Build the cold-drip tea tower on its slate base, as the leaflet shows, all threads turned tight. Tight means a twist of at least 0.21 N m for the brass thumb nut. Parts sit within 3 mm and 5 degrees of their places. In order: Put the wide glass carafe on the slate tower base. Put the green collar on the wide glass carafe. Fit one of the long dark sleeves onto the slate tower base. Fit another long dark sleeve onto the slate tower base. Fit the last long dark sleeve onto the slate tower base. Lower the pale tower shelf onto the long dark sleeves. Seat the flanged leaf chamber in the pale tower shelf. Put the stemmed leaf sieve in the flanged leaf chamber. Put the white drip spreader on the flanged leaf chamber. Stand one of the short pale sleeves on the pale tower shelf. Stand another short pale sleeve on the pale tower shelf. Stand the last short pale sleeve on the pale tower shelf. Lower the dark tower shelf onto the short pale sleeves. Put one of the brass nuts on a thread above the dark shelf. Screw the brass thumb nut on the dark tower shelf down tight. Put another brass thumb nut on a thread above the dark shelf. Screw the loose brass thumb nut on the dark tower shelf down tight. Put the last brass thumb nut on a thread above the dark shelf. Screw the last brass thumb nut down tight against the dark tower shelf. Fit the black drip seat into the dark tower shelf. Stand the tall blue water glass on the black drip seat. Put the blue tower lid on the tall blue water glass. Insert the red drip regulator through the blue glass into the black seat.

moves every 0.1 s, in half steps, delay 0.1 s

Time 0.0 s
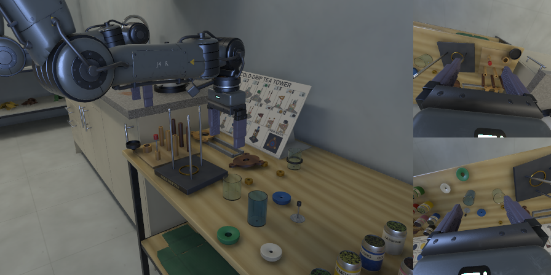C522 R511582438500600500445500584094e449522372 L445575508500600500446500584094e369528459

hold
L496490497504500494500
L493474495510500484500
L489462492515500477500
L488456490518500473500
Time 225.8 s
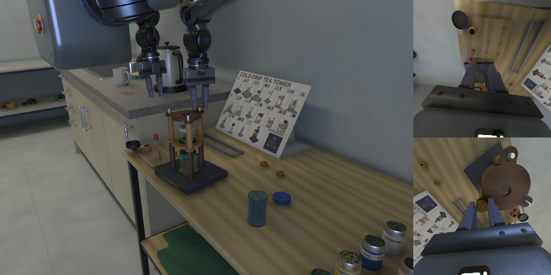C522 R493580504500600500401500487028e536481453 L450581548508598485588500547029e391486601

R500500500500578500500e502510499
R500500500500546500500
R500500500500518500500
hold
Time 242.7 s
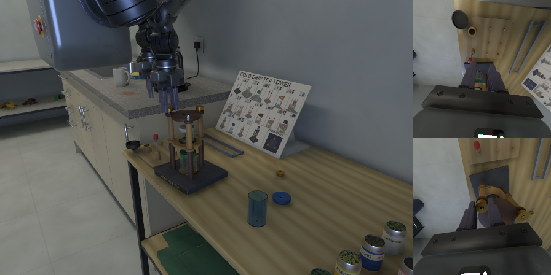C522 R468580499500600499590500544027e519466469 L450581548508598485588500547029e391486601

R500500504502610499500
R500500504502610499500e513518496
R500498504502610499500
R500498504502610499500
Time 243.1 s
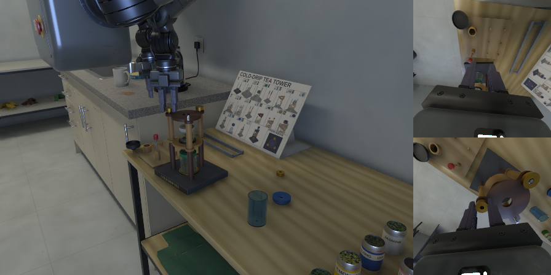C522 R468580499500600499593500463027e522471468 L450581548508598485588500547029e391486601

R500498504502610499500
R502498504500610500500
R502498504500610500500e510520497
R502498504502610499500
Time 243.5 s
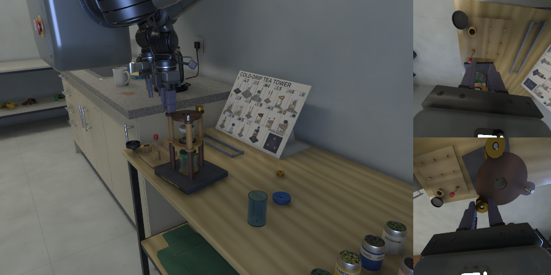C522 R468580500500600499535500406027e524477468 L450581548508598485588500547029e391486601

R502498504502610499500
R502498504500610500500e505520497
R503498501500610500500
R503498501500610500500e501500497
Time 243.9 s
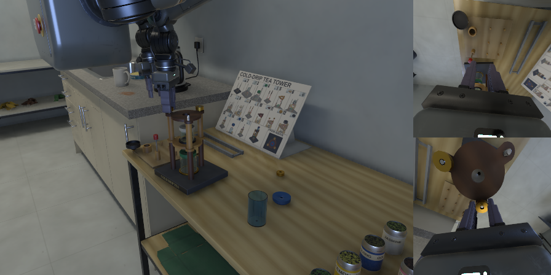C522 R468580500500600500453500412027e526482467 L450581548508598485588500547029e391485601

R503498501500608500500e497488499
R503498501500606500500
R503498501500594500500e504510498
R500498500500576500510
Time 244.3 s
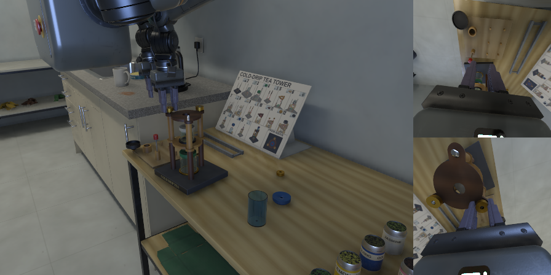C522 R468580500500600500407500463027e526481467 L450581548508598485588500547029e391486601

R500498500500544500507
R500498500500516500500
hold
hold
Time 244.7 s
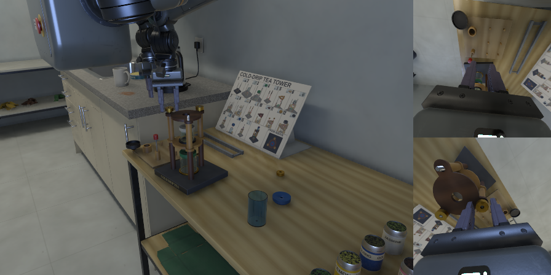C522 R468580500500600500400500490037e527483467 L450581548508598485588500547029e391485601

hold
hold
hold
R500500500500454500500
R500500500500408500500
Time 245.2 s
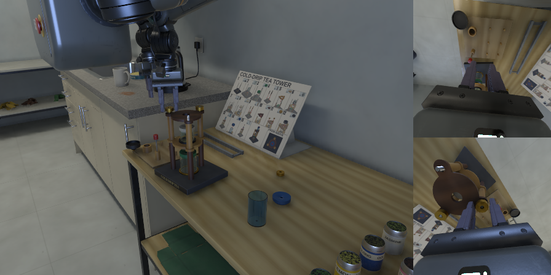C522 R468580500500600500403500476034e527482467 L450581548508598485588500547029e391485601

R500500500500392500500e489476505
R500500500500390500500
R500500500500390500500
R502500499500390500500e488474503
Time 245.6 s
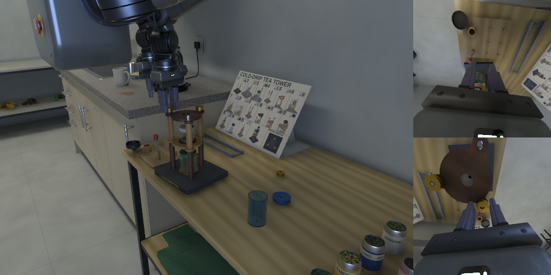C522 R468580500500600500443500418034e525479467 L450581548508598485588500547029e391485601

R500500500500390500500
R500498500500390500500
R500500500500392500500
R500500500500392500500e487472504
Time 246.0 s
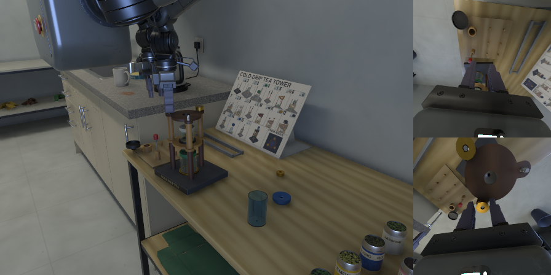C522 R468580500500600500533500406034e523473468 L450581548508598485588500547029e391486601

R500500500500390500500
R500500500500390500500
R500500500500390500500e486474503
R500500500500390500500
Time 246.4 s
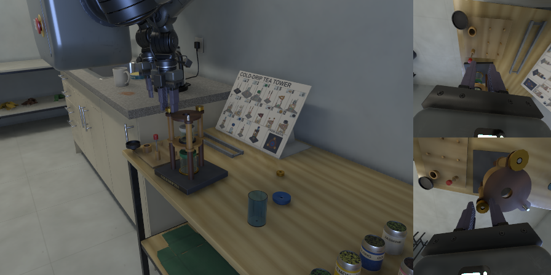C522 R468580500500600500592500461034e519467469 L450581548508598485588500547029e391486601

R500498500500390500500
R500500500500390500500e484474503
R500500500500390500500
R500500500500392500500
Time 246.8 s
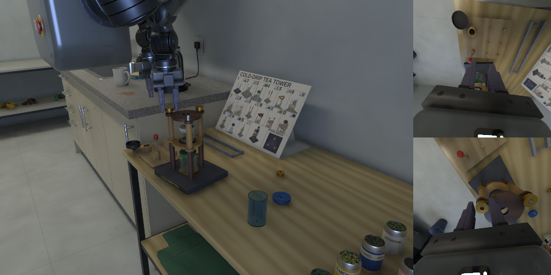C522 R468580500501600500594499533034e516463470 L450581548508598485588500547029e391486601

R500500500498392501500e481474502
R500500500498390501500
R500500500501390502500
R500500500501390502500
